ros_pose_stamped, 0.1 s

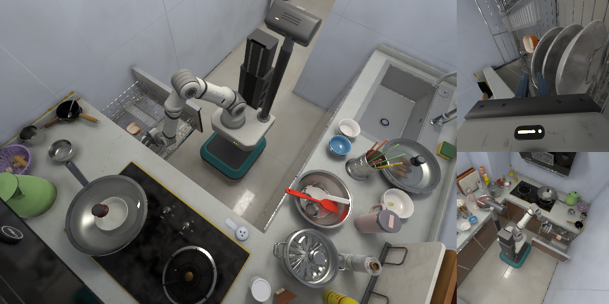R 482 -334 713, 12 -79 -59, 13 61 -78, 16. Base. Camera 692 386 1857, -34 -21 -92, -60 80 3
pose: {position: {x: 0.4820, y: -0.3344, z: 0.7125}, orientation: {x: 0.034, y: 0.892, z: -0.442, w: 0.084}}
gripper: {position: 0.0164}
base: {forward: 0.0000, left: 0.0000, turn_left: 0.000}

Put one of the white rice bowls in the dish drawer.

pose: {position: {x: 0.4720, y: -0.3105, z: 0.7453}, orientation: {x: 0.034, y: 0.892, z: -0.442, w: 0.083}}
base: {forward: -0.0001, left: 0.0000, turn_left: 0.000}
